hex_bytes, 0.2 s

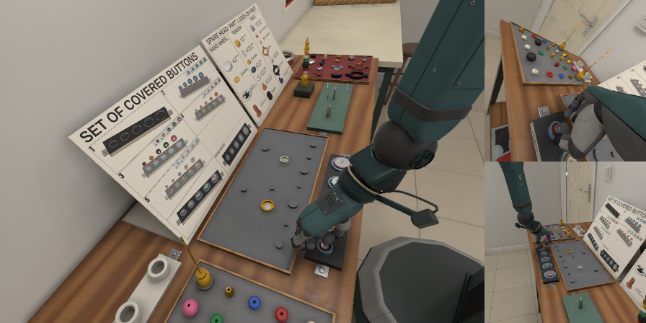R 92 450 232, 0 100 0, -98 0 -20, 5, tips 17 33 105, 18 62 108, 6 43 74. Camera 474, -8 68 73, 99 12 0

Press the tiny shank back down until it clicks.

804800843800800800EFF800800800800800800800800800
